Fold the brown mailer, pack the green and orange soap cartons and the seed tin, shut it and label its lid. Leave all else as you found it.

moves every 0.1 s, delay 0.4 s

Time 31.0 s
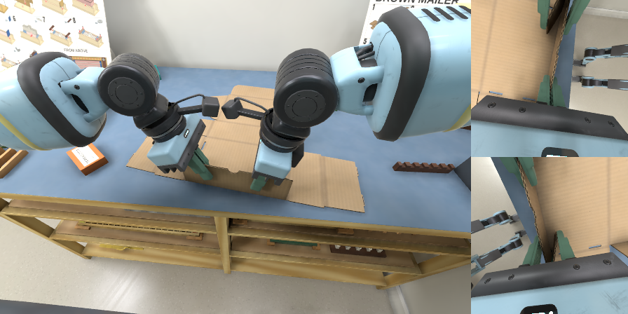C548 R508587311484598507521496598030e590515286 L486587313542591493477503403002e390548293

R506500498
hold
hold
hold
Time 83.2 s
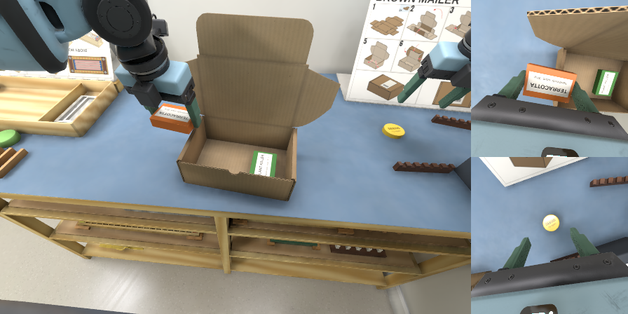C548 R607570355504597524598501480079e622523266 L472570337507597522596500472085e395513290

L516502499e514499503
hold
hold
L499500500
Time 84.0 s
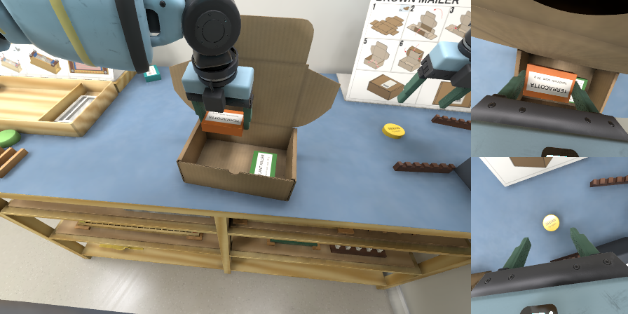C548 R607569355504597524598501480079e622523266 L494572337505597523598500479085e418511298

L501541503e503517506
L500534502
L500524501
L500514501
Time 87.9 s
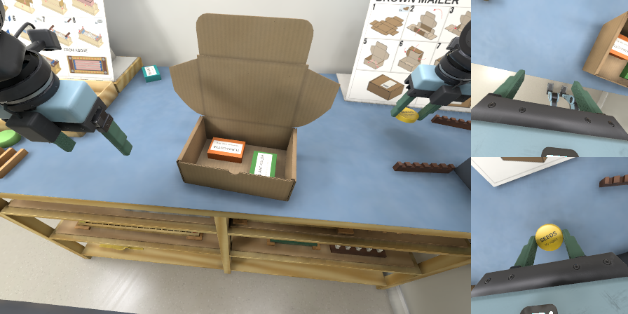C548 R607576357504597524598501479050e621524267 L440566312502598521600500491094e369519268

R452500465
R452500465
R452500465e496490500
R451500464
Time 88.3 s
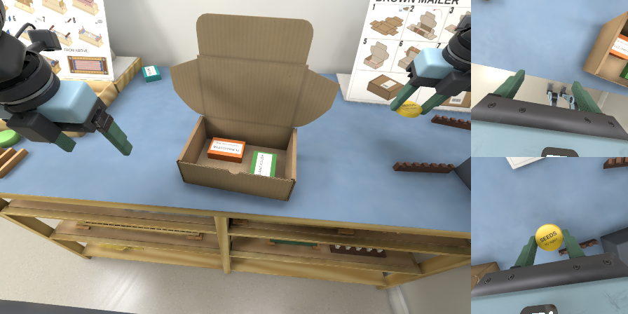C548 R591570344505597524598500480050e625520262 L440566312502598521600500491094e369519268

R451500465
R451500467
R450501470
R446500483e469485524
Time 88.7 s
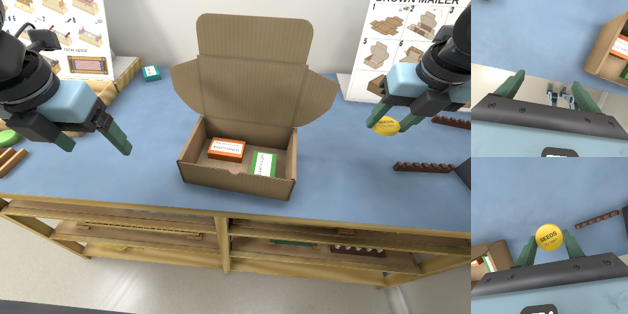C548 R571569329505597524598500480050e623516261 L440566312502598521600500491094e369519268

R442500496e458484530
R440500505e453488531
R441500508499500501500e449492529
R442499508e448494525 L500500500
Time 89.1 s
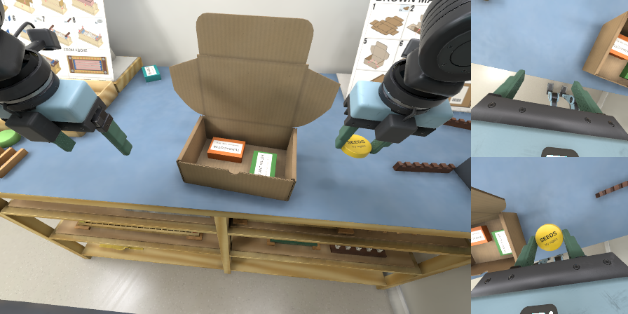C548 R549569315505597524598500480050e614511269 L440565312502598521600500491094e369519268

R442500507e447497522
R445502509e449501518
R449504511e451502514
R459506511
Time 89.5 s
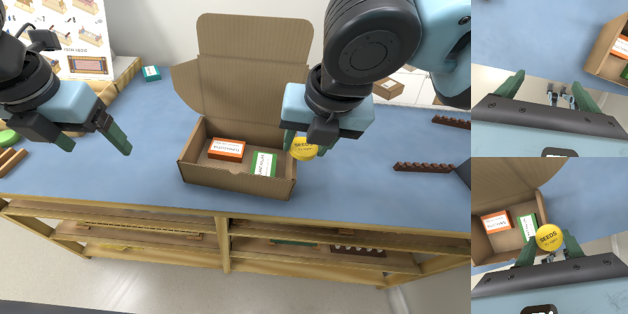C548 R524569317505597523598500480050e592506281 L440566312502598521600500491094e369519268

R471505509
R485504506
hold
hold
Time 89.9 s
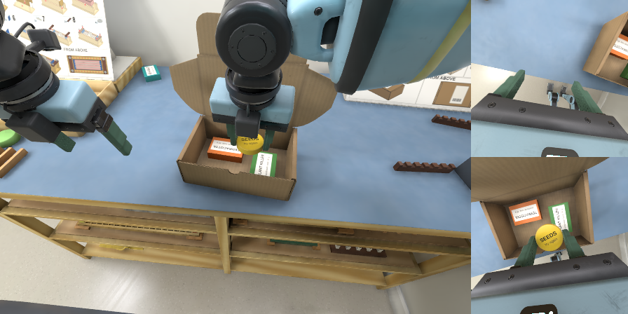C548 R501571321505597523598500480050e571507288 L440566312502598521600500491094e369519268

hold
R500515500
R499530500
R499541500
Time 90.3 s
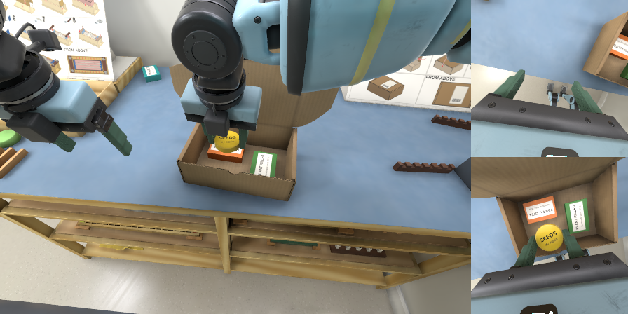C548 R495572323504597524598500480050e567509289 L440566312502598521600500491094e369519268

R499542500e496519507
R499534500e497515505
R500523500e497509503
R500514499
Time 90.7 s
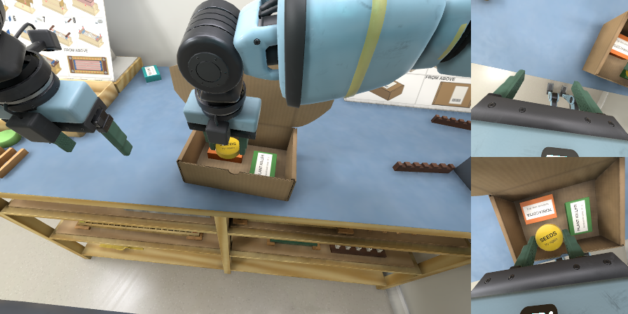C548 R495578323504597524598500480050e567512290 L440566312502598521600500491094e369519268

R500507500500500500511
R500503500
hold
hold
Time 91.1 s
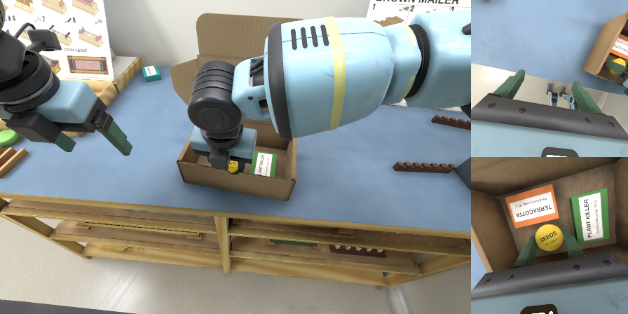C548 R495594323504597524598500480050e565519293 L440566312502598521600500491094e369519268

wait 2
R500489500
R500477500
R500466499
R500461499
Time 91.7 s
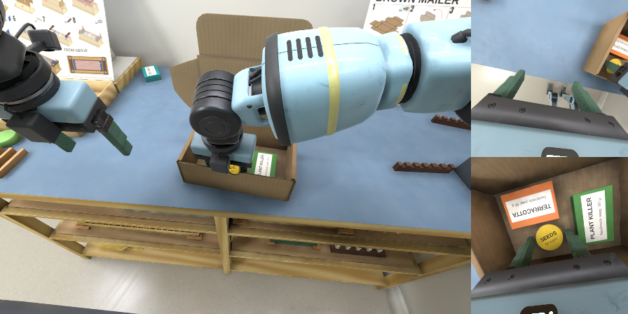C548 R495595323504597524598501480061e565519293 L440566312502598521600500491094e369519268

R500461499e502479492
R500465498
R500473498
R500481499
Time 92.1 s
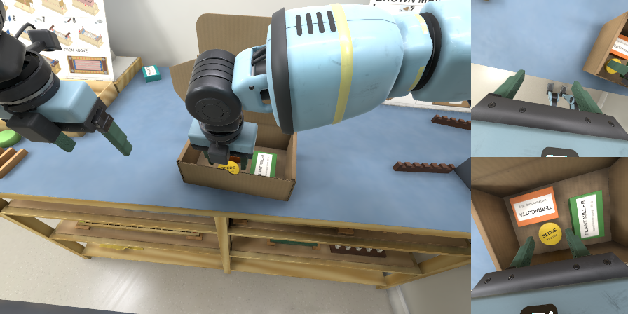C548 R495586322504597524598501480061e566516292 L440566312502598521600500491094e369519268

R500490500
hold
R500500500
hold
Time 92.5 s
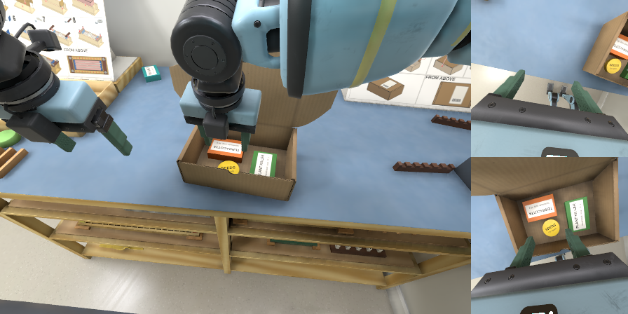C548 R495571322504597524598501480061e567508289 L440566312502598521600500491094e369519268

hold
B497504496
B492512490
B487520483
B483527478
B480531475
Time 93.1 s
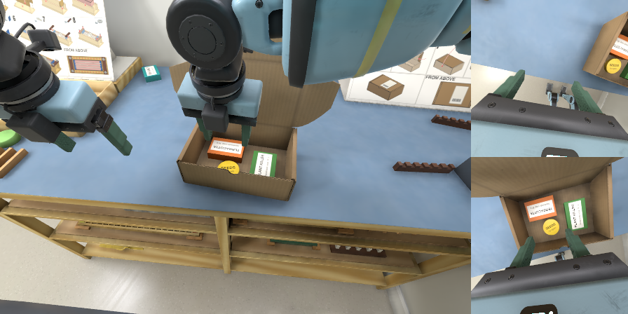C548 R495569322504597524598500480061e566507288 L440566312502598521600500491094e368519268

B479532474
B480530474
B483526477
B487520483
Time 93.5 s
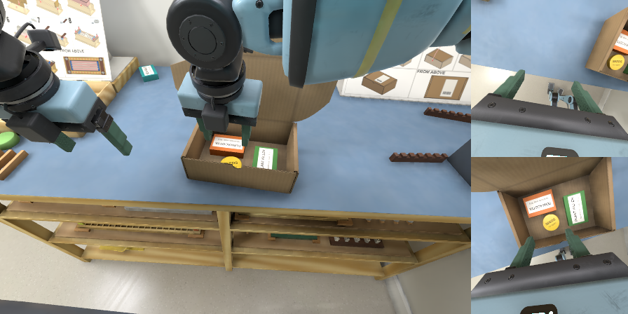C548 R495569322504597524598501480061e567507288 L440566312502598521600500491094e369519268

B492513489
hold
hold
hold
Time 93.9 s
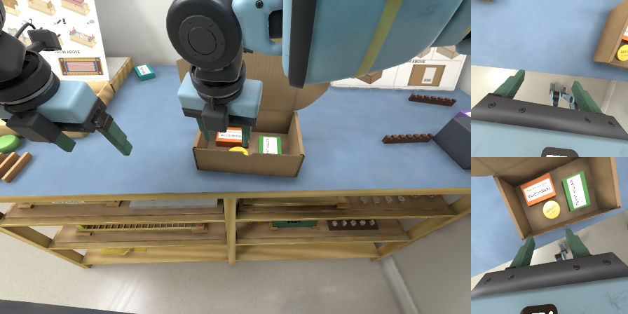C548 R495569322505597524598500480061e567507288 L440566312502598521600500491094e369519268

hold
hold
hold
hold
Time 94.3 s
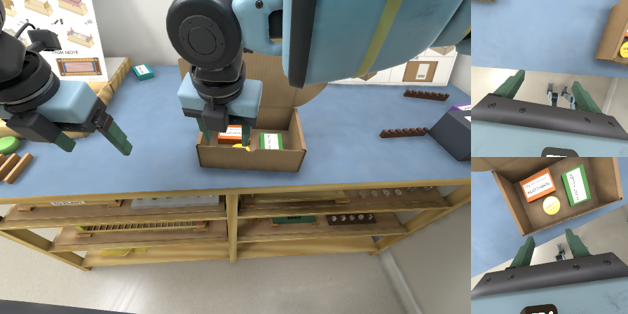C548 R495569322504597524598500480061e567507288 L440566312502598521600500491094e369519268

R502499501499501501500 L501499502500501500495
R508495503496505505500 L504495509501508499500
R516490506492509511496 L508490517502516497488
R524485510487513517500 L512485525504524496500
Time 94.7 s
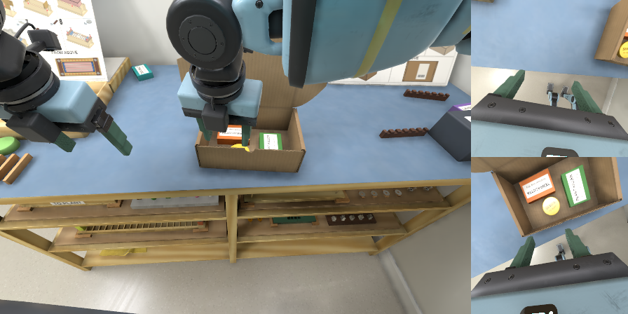C548 R495569322504597524598500480061e567507288 L440566312502598521600500491094e369519268

R529482512484517520494 L515482530505530495491
R532479513484519521500 L516481533505532495500
R531479513484518522500 L516480533505532495490e511498513
R531478513483518522500e537516490 L515480532505533495500e513496514
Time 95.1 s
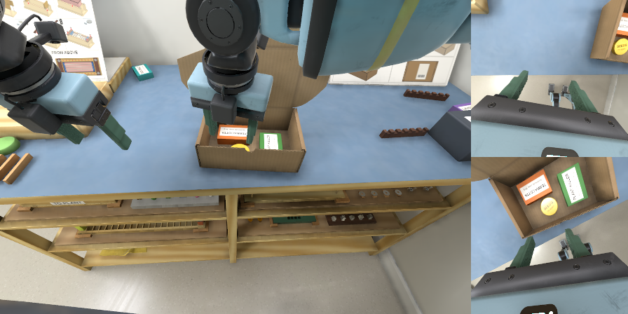C548 R499566323495599515595509470057e577510288 L442563317508597522597497475079e370520270

R531477514483518522496 L515480532505533494491
R531476515484518522500 L515480531505532494500
R531478515483518521500 L515480531506532495491
R531476515483518521500 L515480530506533495500
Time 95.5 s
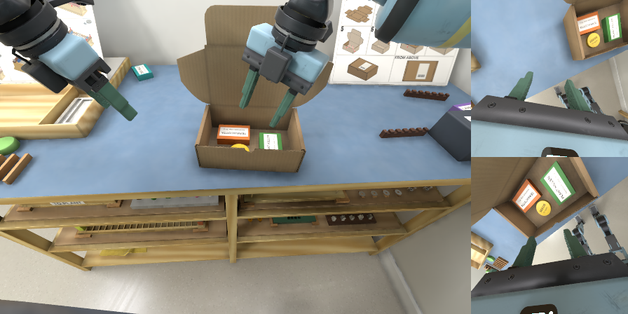C548 R512557329465594496577526442055e595518285 L449554331526594520574494433060e375519275

R531476516484518521496 L514482530505532495494
R529477515485517520500 L514487533504526496500e541496527
R527479514486515518500 L514493536504520497500e545495525
R528479515486515519500e512521494 L517505532503514497497
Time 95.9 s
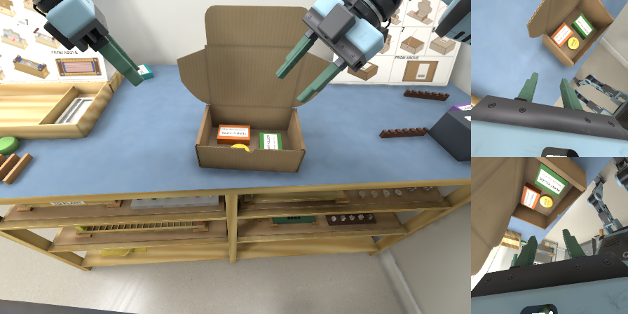C548 R526546335435575488548528417051e607525280 L455546345542590510534495406042e385520286

R530477517485517520500e512530493 L520523522
R524479526486516518497e500525502 L520532514501501500500
R508482538490512514500e479513518 L516528506
R485492539494506508497 L509517501
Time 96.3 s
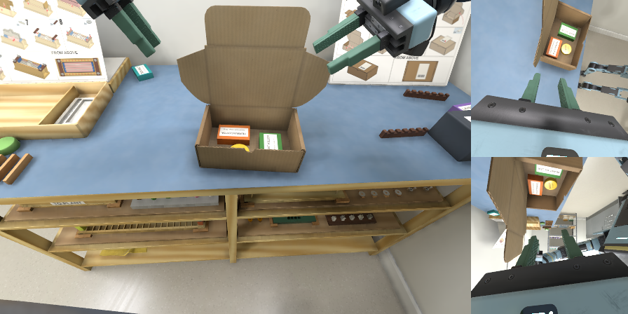C548 R538537342414551493518518403047e613533277 L462541359549587498497499400033e403519296

R465503528498502503500 L503509500
R460508515
R467508506
R479506501500501500460 L500499499500500500467
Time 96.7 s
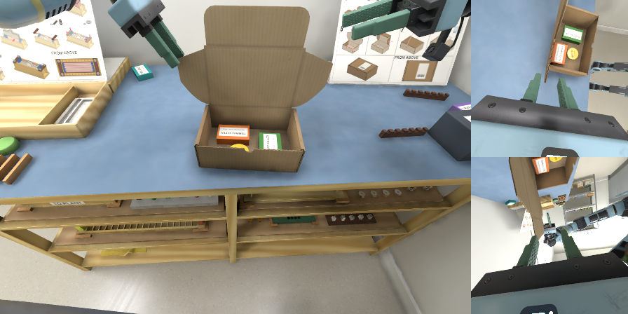C548 R545528353405530504497502400044e611539279 L469551364550587497494500400033e407523299

R490503500
hold
hold
hold
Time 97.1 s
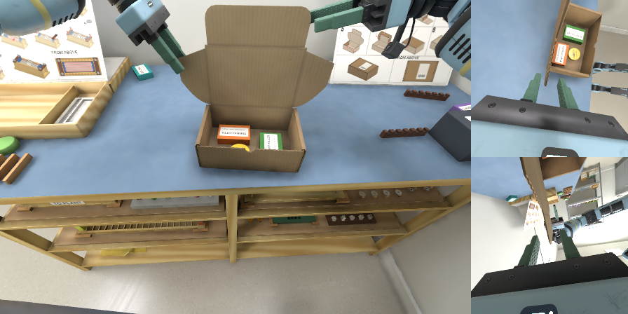C548 R532530361404527505495500400041e600540286 L470554364550587497494500400033e407524299

hold
hold
hold
R500500496512501499500 L500500500
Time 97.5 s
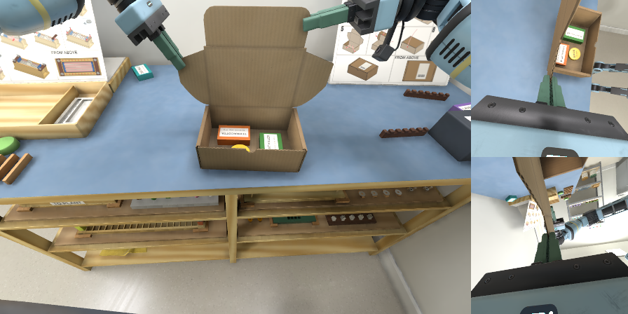C548 R529531361404527505495500400002e600541286 L470554364550587497495500400002e407524299

R500501492525501498500
R500504488536501497500e529516481
R500506486543501496500e529520479
R500510486548501496500e526527478
R499513487551501495500
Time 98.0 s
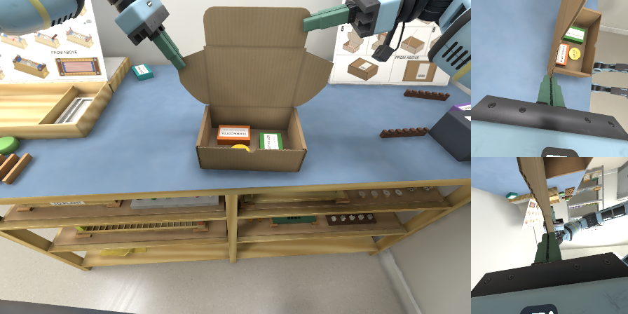C548 R529531359404526510495517402002e604543284 L470554364550587497494500400002e407524299

R499516490552501495500
R500517493551501495500
R500518497549501496500
R500518500547501496500
